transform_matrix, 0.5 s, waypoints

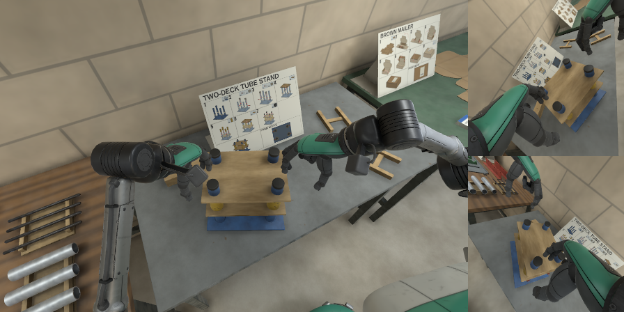R 503 -15 320, -8 13 -99, 91 41 -2, 66, tips 15 7 124, 24 88 126, 6 87 125, -10 40 66, -21 39 59. L 596 213 332, -7 -4 -100, -70 71 2, 71, tips 15 -4 124, 24 -90 126, 6 -90 126, -10 -40 66, -22 -39 60. Base. Camera 307 238 770, 57 -24 -79, -43 -90 -4
right matrix: -0.401 0.913 -0.077 0.503 0.904 0.408 0.129 -0.015 0.149 -0.018 -0.989 0.320; gripper: 0.066; thumb: 0.015 0.007 0.124; index: 0.024 0.088 0.126; middle: 0.006 0.087 0.125; ring: -0.010 0.040 0.066; little: -0.021 0.039 0.059
left matrix: -0.710 -0.701 -0.068 0.596 -0.701 0.713 -0.036 0.213 0.073 0.022 -0.997 0.332; gripper: 0.071; thumb: 0.015 -0.004 0.124; index: 0.024 -0.090 0.126; middle: 0.006 -0.090 0.126; ring: -0.010 -0.040 0.066; little: -0.022 -0.039 0.060
base: 0.000 0.000 0.000

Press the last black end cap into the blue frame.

right matrix: -0.402 0.912 -0.082 0.454 0.904 0.409 0.126 -0.044 0.149 -0.024 -0.989 0.337; gripper: 0.073; thumb: 0.015 0.002 0.124; index: 0.024 0.091 0.126; middle: 0.006 0.091 0.125; little: -0.021 0.040 0.059
left matrix: -0.711 -0.700 -0.072 0.583 -0.699 0.714 -0.034 0.227 0.075 0.027 -0.997 0.342; gripper: 0.072; thumb: 0.015 -0.003 0.124; index: 0.024 -0.091 0.125; little: -0.021 -0.039 0.060
